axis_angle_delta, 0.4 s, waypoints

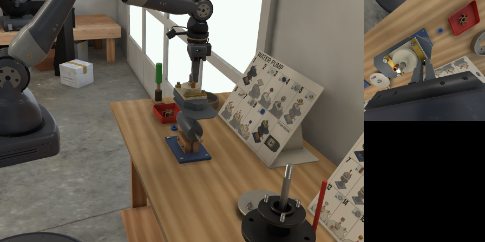R 602 -135 242, -1 0 -100, 42 91 -1, 9. Base. Camera -101 -1210 700, 47 77 -43, 86 -51 4

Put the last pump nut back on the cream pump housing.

position: 0.0 0.1 -0.6; rotation: 0.00 0.06 -1.00 1.0; gripper: 0.0
base: 0.0 0.0 0.0
